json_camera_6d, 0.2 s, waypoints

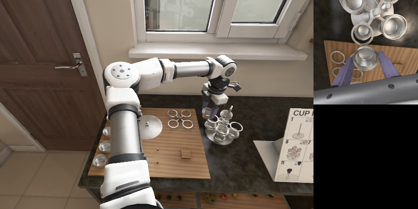R 235 31 681, 0 73 68, 29 66 -70, 52. Base. Head -15 43. Camera 635, 0 -73 -68
{"arm": {"position": [0.235, 0.031, 0.681], "rotation": [0.958, -0.194, 0.213, 0.288, 0.656, -0.697], "gripper": 0.052}, "base": [0.000, 0.000, 0.000], "head": [-0.263, 0.749]}

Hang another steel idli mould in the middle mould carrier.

{"arm": {"position": [0.269, 0.027, 0.690], "rotation": [0.958, -0.197, 0.210, 0.288, 0.660, -0.694], "gripper": 0.044}, "base": [0.000, 0.000, 0.000], "head": [-0.263, 0.749]}
